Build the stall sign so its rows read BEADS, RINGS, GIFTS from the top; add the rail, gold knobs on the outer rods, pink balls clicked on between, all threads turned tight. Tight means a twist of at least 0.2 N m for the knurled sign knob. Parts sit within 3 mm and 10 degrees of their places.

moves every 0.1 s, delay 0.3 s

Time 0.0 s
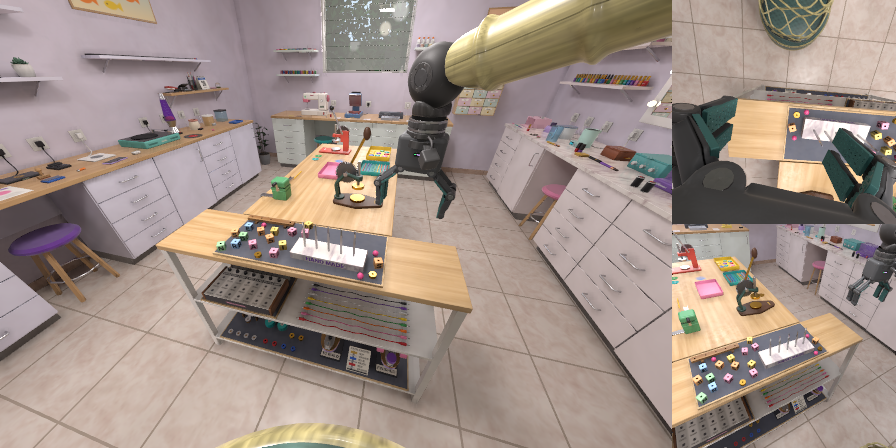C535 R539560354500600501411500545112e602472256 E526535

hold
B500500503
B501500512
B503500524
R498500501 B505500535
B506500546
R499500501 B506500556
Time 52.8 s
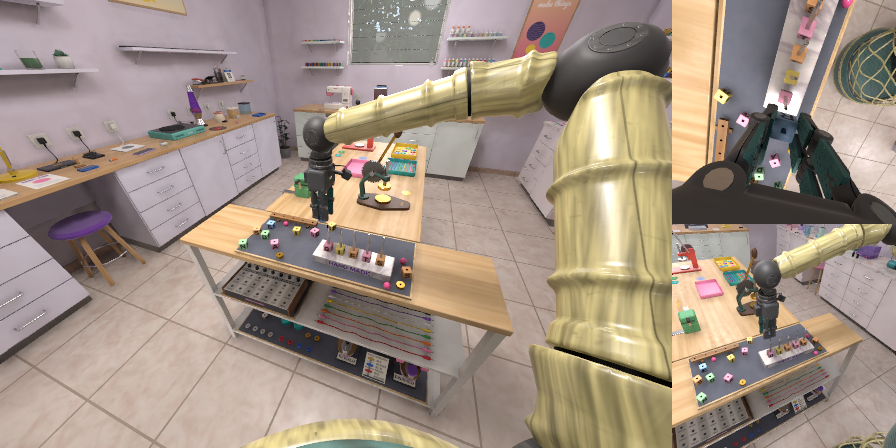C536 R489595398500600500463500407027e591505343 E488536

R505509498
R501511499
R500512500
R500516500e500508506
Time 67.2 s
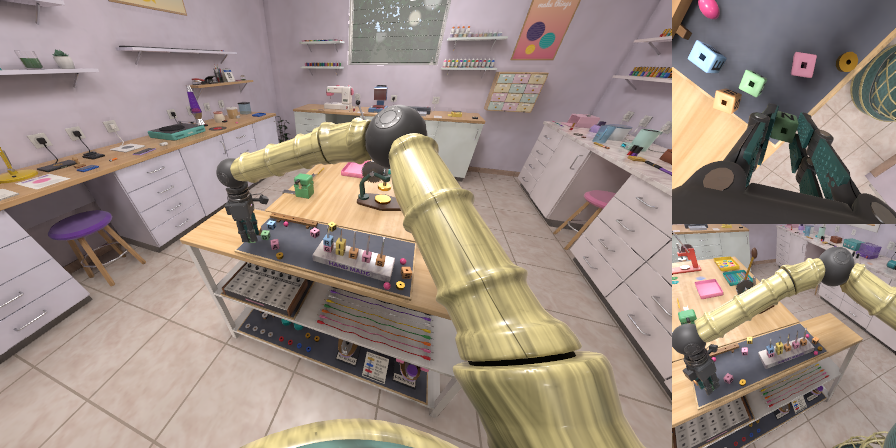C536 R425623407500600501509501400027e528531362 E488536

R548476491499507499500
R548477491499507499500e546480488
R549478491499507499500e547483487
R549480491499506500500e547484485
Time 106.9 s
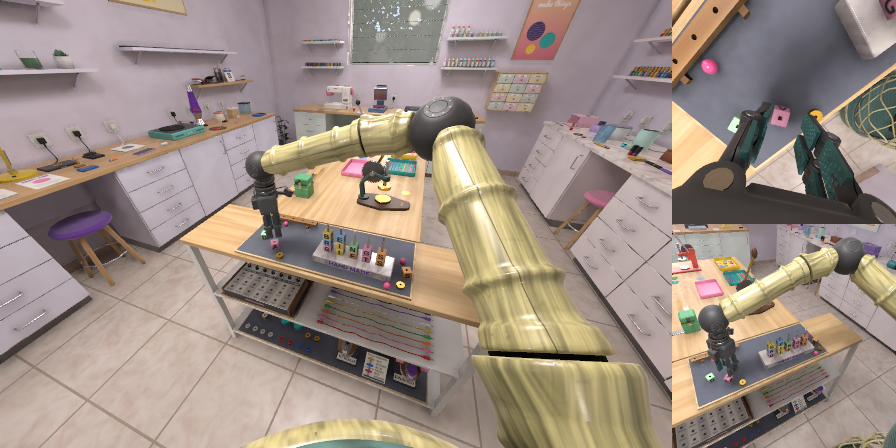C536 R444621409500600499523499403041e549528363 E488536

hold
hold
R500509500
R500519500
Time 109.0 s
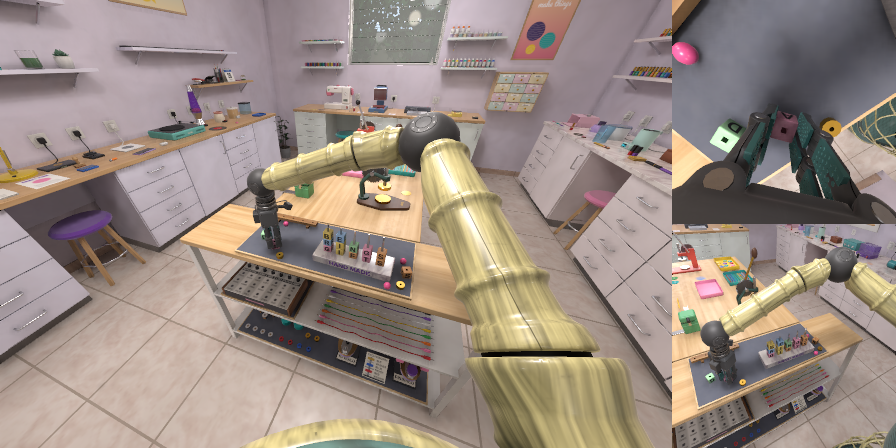C536 R443633409500600500524500403027e546534365 E488536

R536463490500509500500e538475486
R540466489499510500500e540476484
R543468488499510499500e542478483
R544473488499510499500e542481482
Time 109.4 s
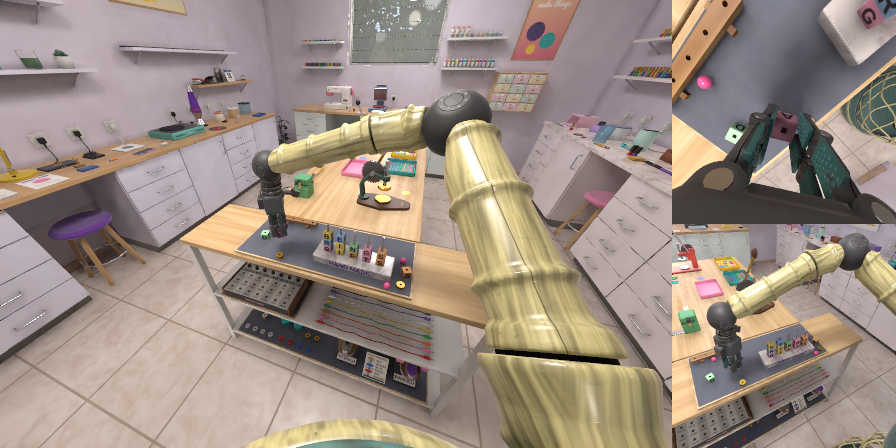C536 R452617407500600501514501401027e557523361 E488536

R546475488499510499500e543482480
R548477487499511499500e544485478
R548479487500511499500e545487477
R549482486500511500500e546490476
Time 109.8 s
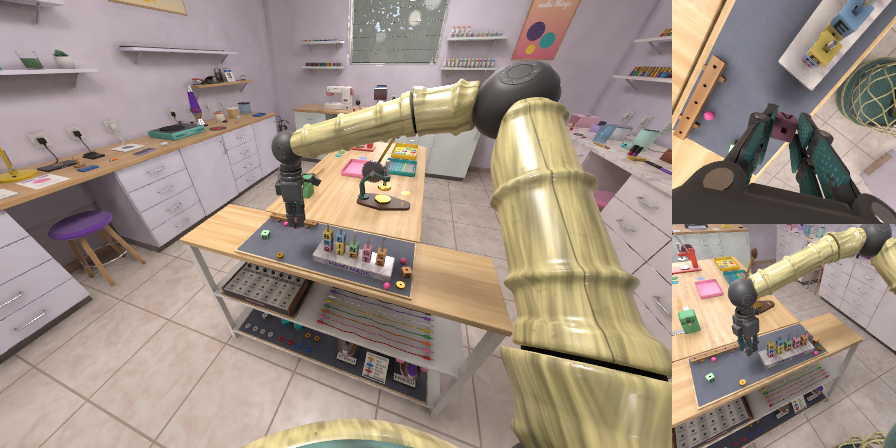C536 R470604402500600501499501400027e575513353 E488536

R549485486499512500500e545493476
R549490487499512499500e542496476
R545495488499512499500e538499478
R532503491499510499500e527501485
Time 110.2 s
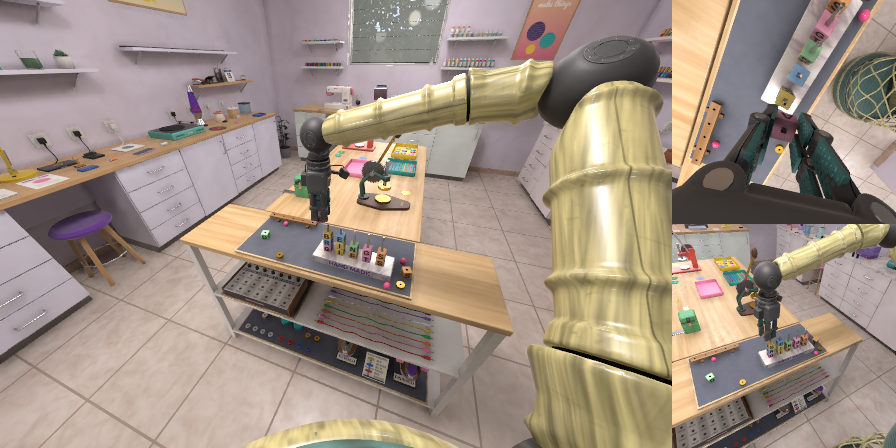C536 R490594396499600501483501401027e595508343 E488536

R518508495500508499500e513502493
R507509499
R501506499
R500503499
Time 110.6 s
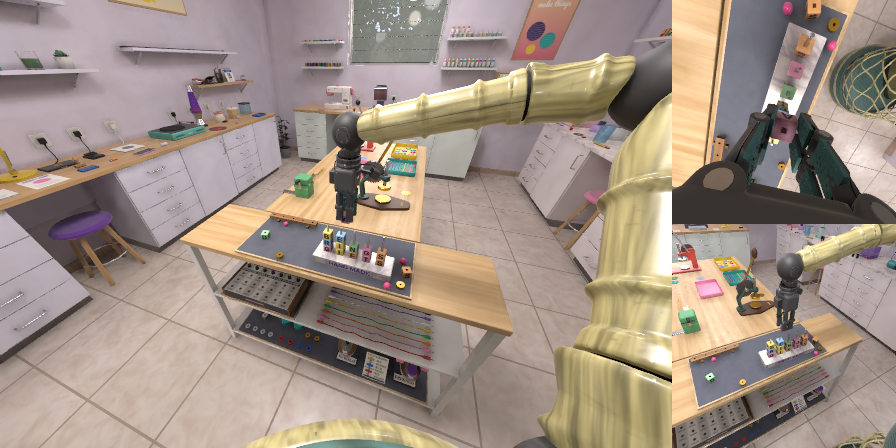C536 R508592391499600500467500406027e610507334 E488536

hold
hold
hold
R505504497
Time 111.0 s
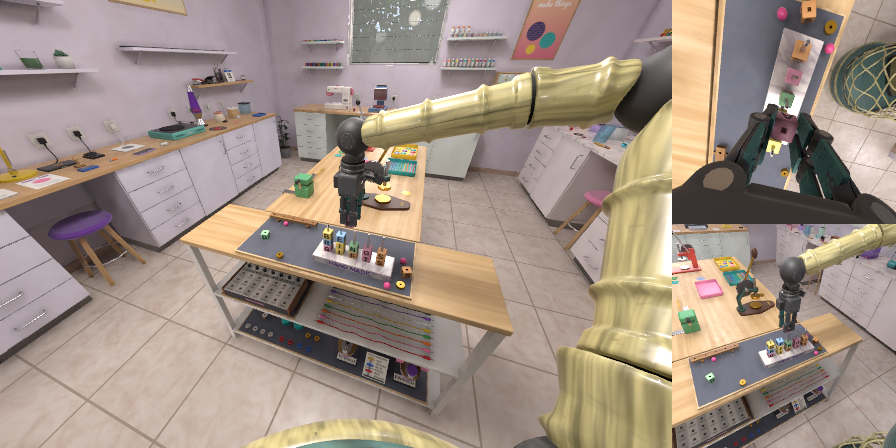C536 R511595390500600500463500407027e612508334 E488536

R510509495
R510510496
R506510498
R501511499
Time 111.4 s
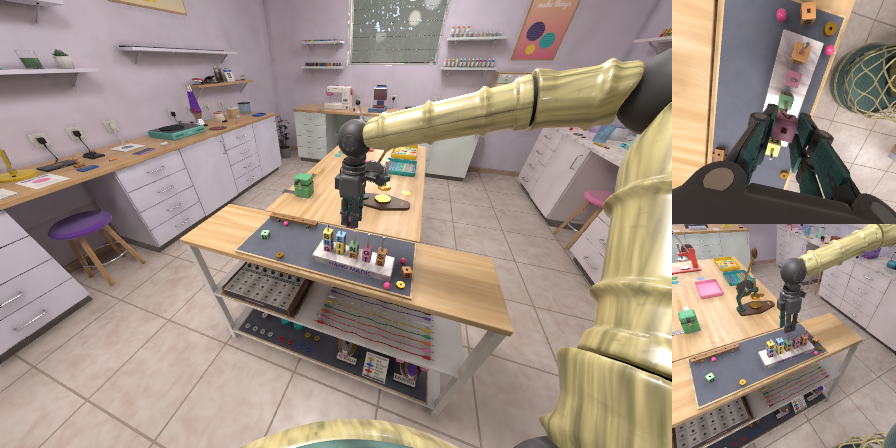C536 R512596390500600500463500407027e613508333 E488536

R500512499
R500516500
R500520500e500509507
R499522500
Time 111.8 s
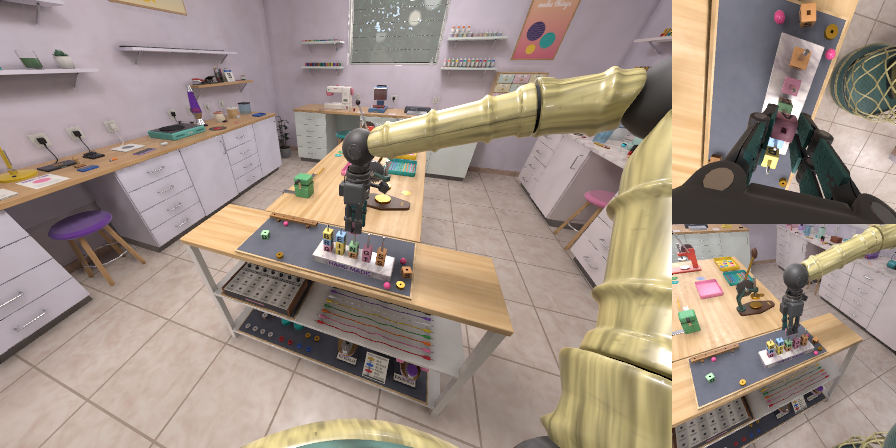C536 R514601389500600500463500407027e615509333 E488536

R500520500
R500513499
R499506499500500500510
R500502500500500500509
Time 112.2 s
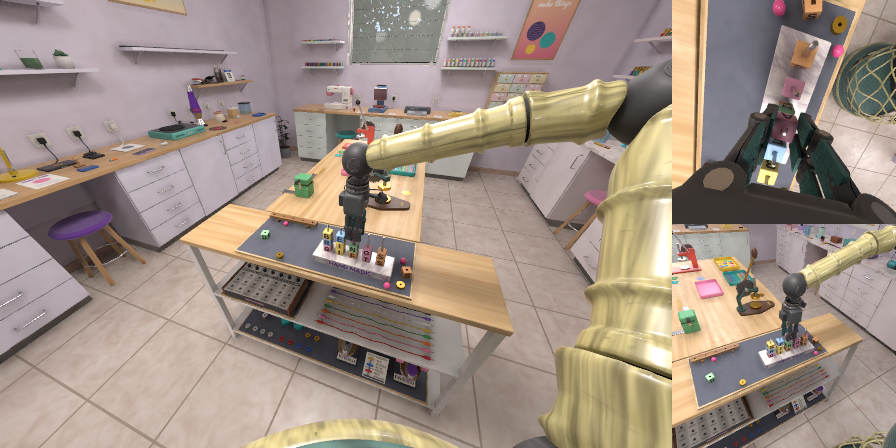C536 R514610389500600500463500407027e614512336 E488536

hold
hold
hold
hold
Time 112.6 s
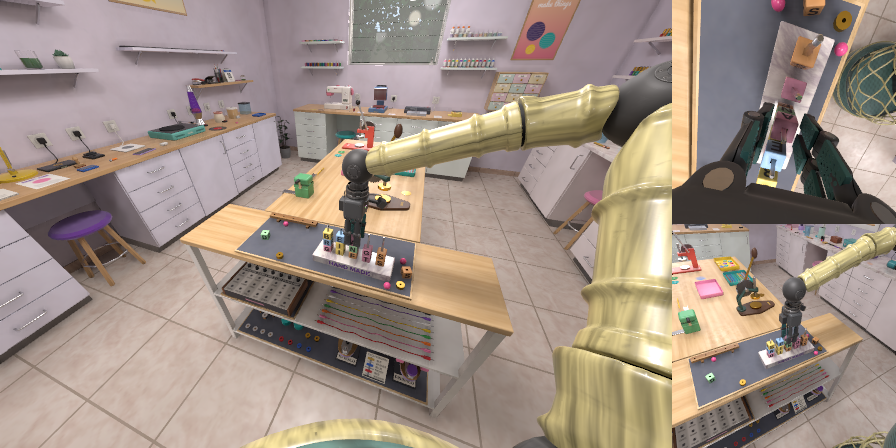C536 R514613389500600500463500407036e614513337 E488536

R499489499500500500504
R498478500e502494495
R494466502500499500500e499491494
R487463505500498500500e491488497
R471474511500496500500e475490508
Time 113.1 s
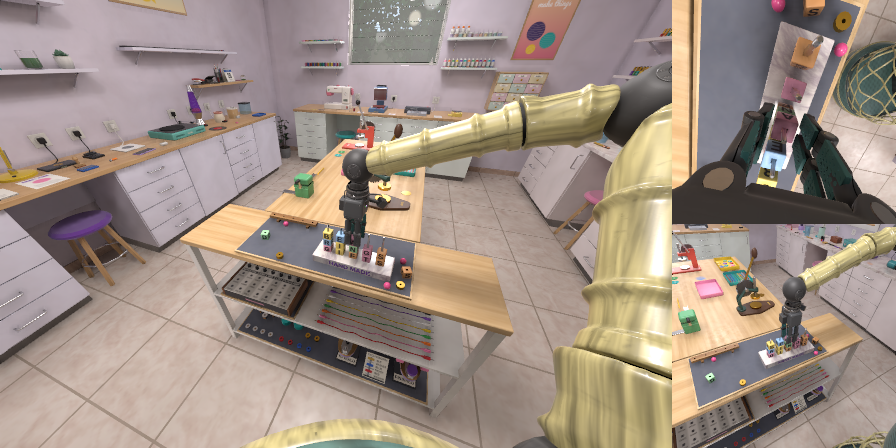C536 R514611389500600500463500407037e614513336 E488536

R458488516500495500500e460494519
R451500519500495500500e453498524
R451505520500496500500e452501524
R451508519500496500500e452505524
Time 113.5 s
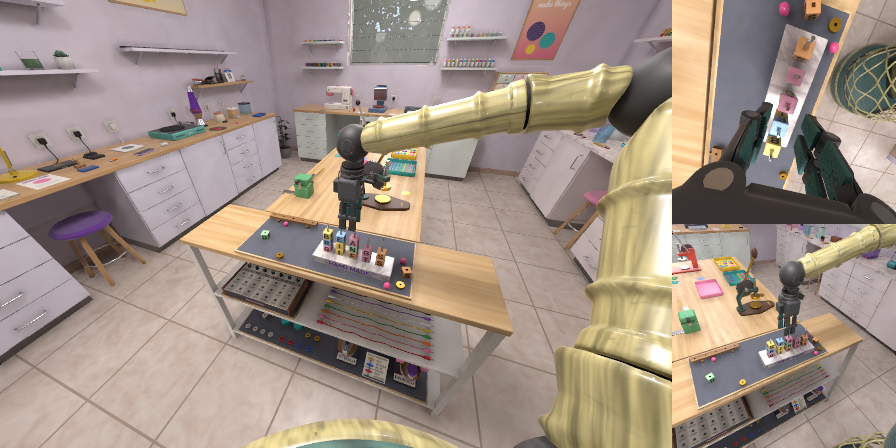C536 R508598392500600500466500406040e610509336 E488536

R451510519500496500500e453508522
R451512519501496501500e453510520
R452514519501496501500e453512519
R452515519501496501500e453514518
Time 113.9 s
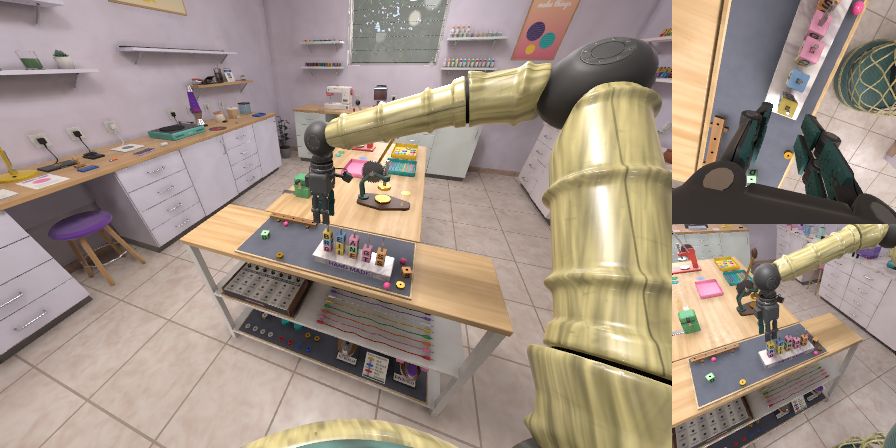C536 R487599400500600499472500404041e589509346 E488536

R452516519501496500500e453517517
R453517519501497500500
R454518519501496501500
R454520518501496501500
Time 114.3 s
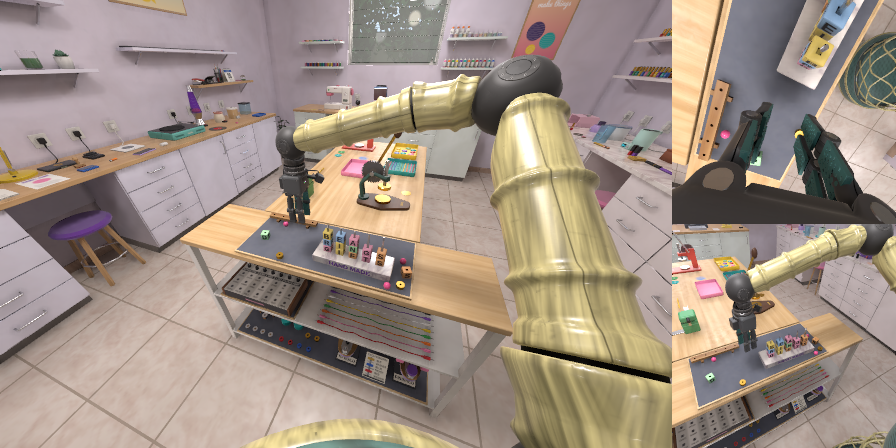C536 R467604408500600499478500402041e569514355 E488536

R455521518500496501500e455526511
R458523517501496501500e458529510
R465524515501496500500e463527507
R476522510501497500500
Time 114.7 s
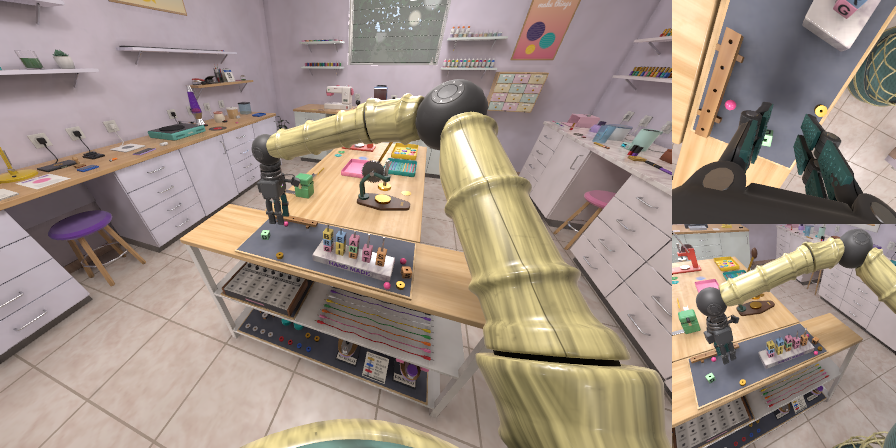C536 R449610415500600500483500401041e548522361 E488536

R486517505501498501500
R495510502
R499504501
hold
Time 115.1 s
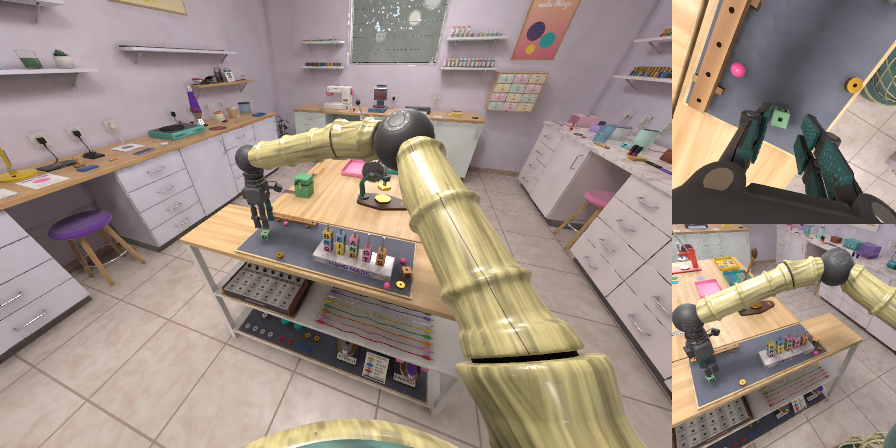C536 R432621422501600499490499401041e532533364 E488536

hold
hold
R500509500
R500519500
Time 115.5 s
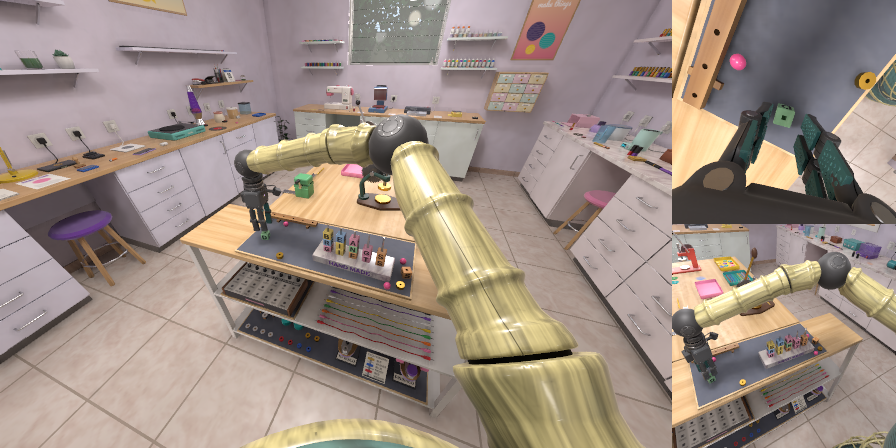C536 R430624423500600500490500400041e530535364 E488536

R500522500
R500519500
R500512499e500508503
R500506500
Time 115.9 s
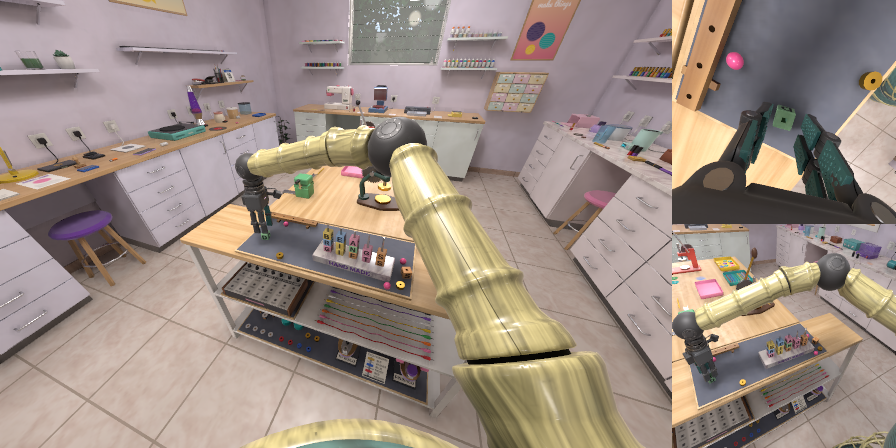C536 R430628423500600500490500400041e530537365 E488536

R500503500
hold
hold
R500499500500499500460
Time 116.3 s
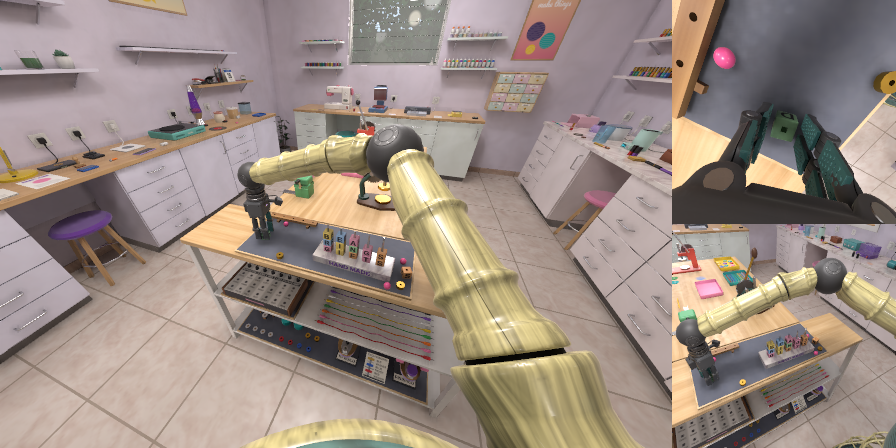C536 R430634423500600500490500400041e530540366 E488536

hold
hold
hold
hold
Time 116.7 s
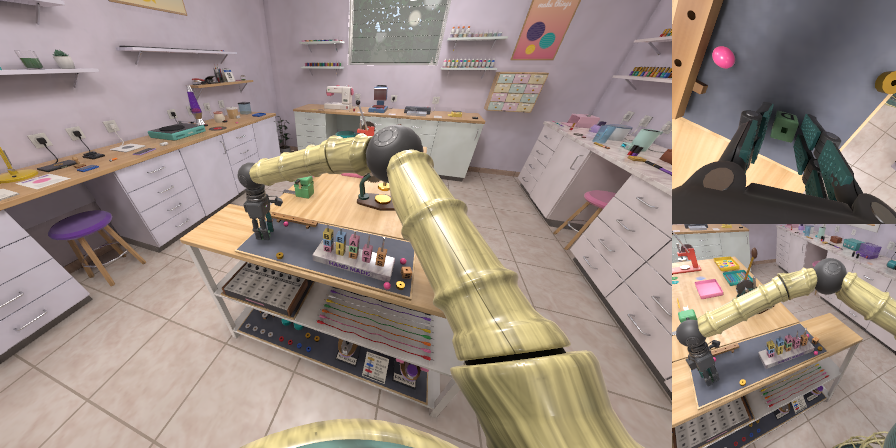C536 R430634423500600500491500400037e529540366 E488536

hold
R504490498500501500500
R509479496500502500500
R519470492500503500500
R529467488500504499500e533474494
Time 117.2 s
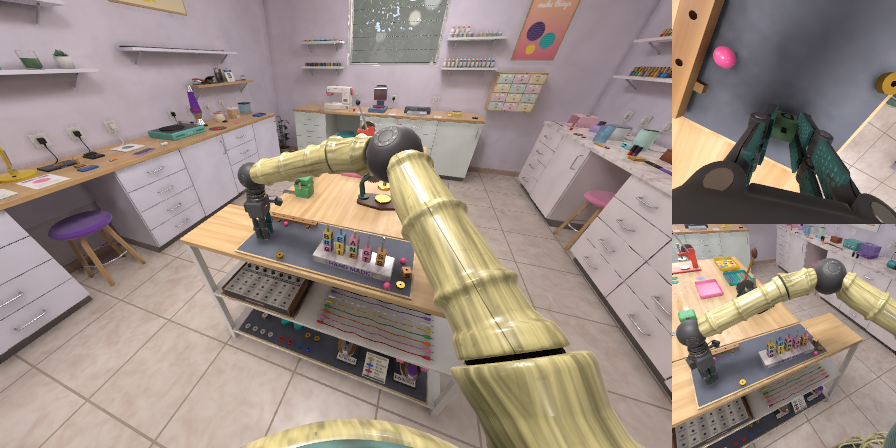C536 R430634423500600500491500400027e529540366 E488536

R538467486500504500500
R541469484499503500500
R543471483499503500500
R544473482499504499500e545476487
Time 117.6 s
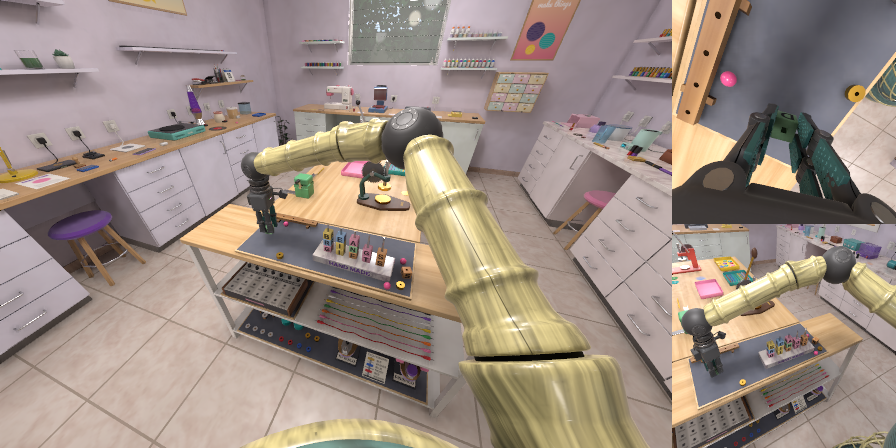C536 R438623420500600501487501401027e539531364 E488536

R545475482499504499500e546479486
R546477482499503499500e546482485
R547478482499503499500e547482482
R547479482499504499500e546484481
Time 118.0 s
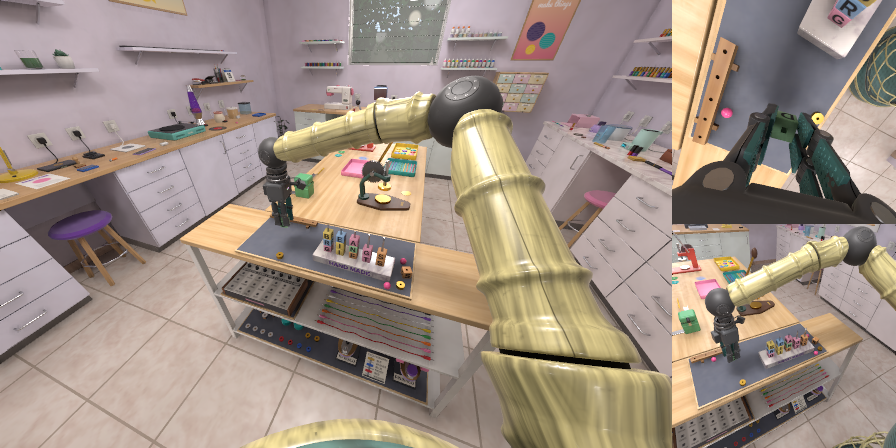C536 R456610412499600501482501402027e559519359 E488536

R547480481500504499500e546487480
R548481481500503499500
R548483481499504500500
R548485481499504500500e547495476
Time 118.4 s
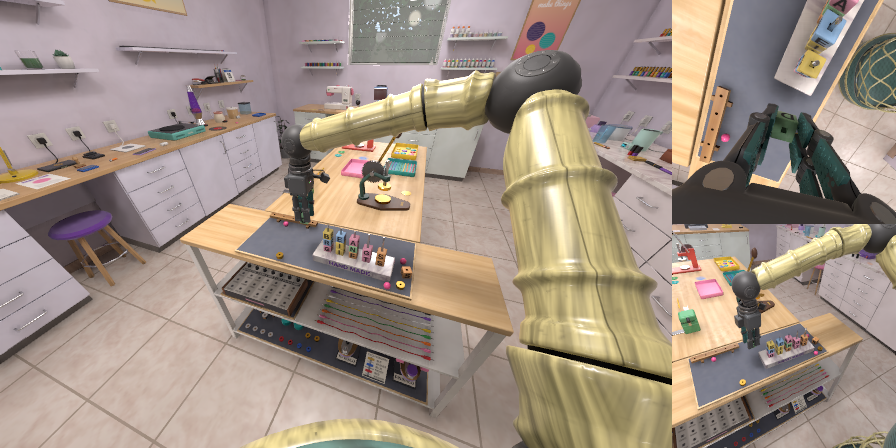C536 R476601405500600500477500403027e579511351 E488536

R549487481499504499500e547498475
R550489480499504499500e546500474
R548494481499504499500e545503474
R543500483500504499500e539506477
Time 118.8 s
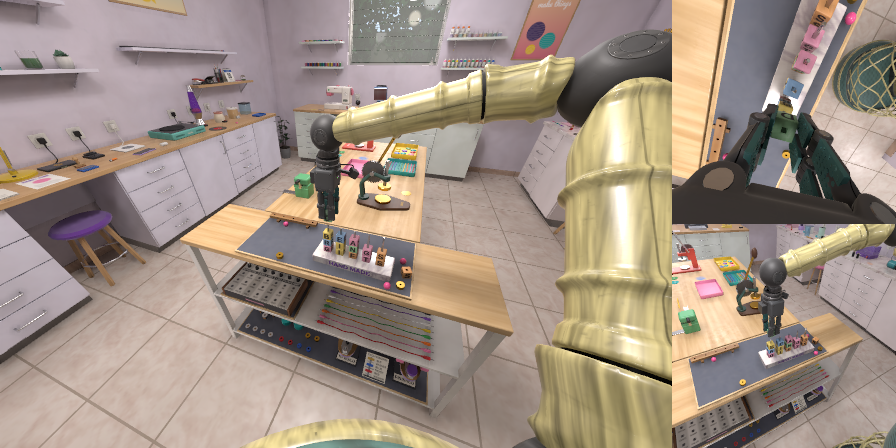C536 R494594397499600501472500404027e599507341 E488536

R530508488500504499500
R517512493499503499500
R507510497
R502506499
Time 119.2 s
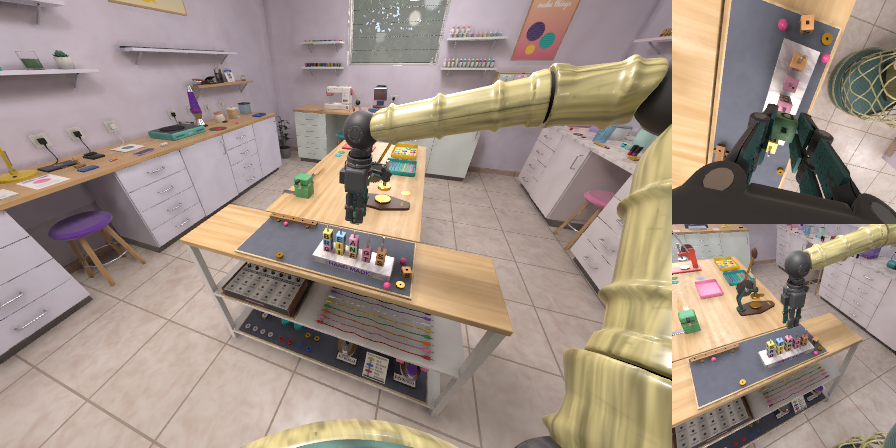C536 R516591388499600501466500406027e618508330 E488536

R500502500
R499501500
hold
hold
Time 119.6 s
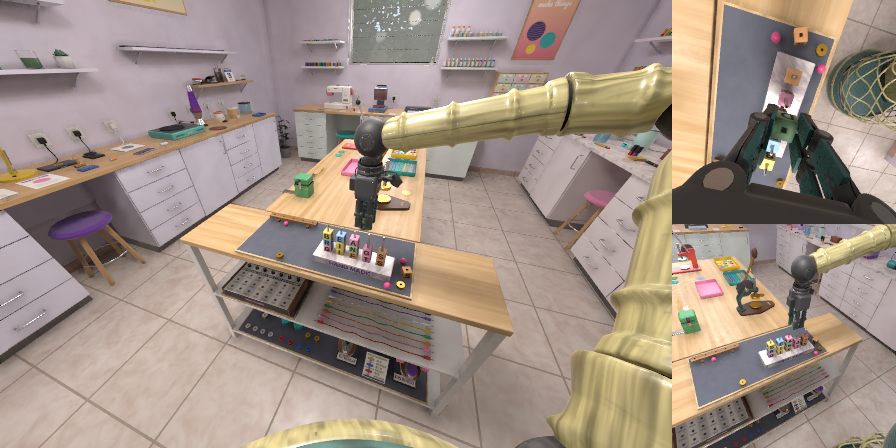C536 R521595386500600500463500407027e622510328 E488536

hold
R506504498
R511509496
R509510496
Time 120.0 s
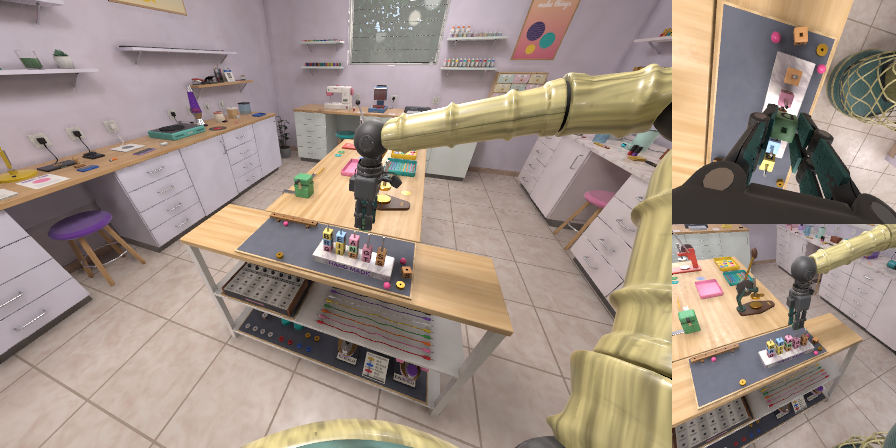C536 R521595386500600500463500407027e622510328 E488536

R504509498
R501510499
R500512499e502507504
R500517500
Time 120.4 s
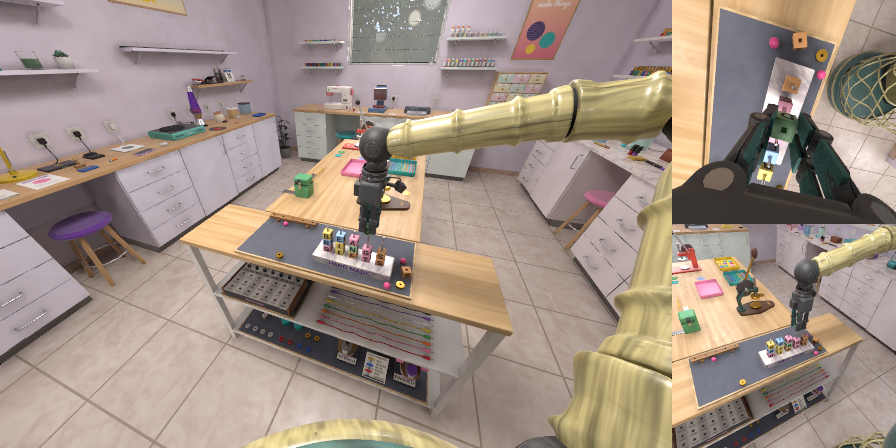C536 R524599385500600500463500407027e624511327 E488536

R500521500
R499521500
R499519500
R500513500
